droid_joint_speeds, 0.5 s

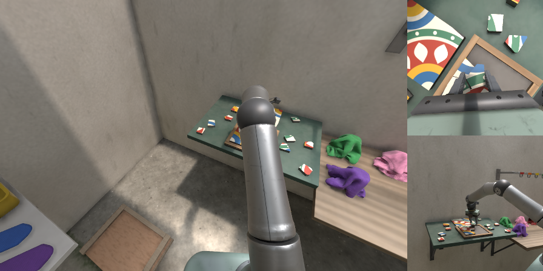R joints -9 54 -27 66 3 56 69, 716 -129 67, 9 -34 -94, -97 -24 0, 45. Torso joints 469. Camera 14 155 664, 72 4 -70, 5 -100 0

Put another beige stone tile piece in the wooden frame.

[-0.02, 0.00, -0.01, 0.02, 0.01, 0.01, 0.06, 0.64, 0.000]
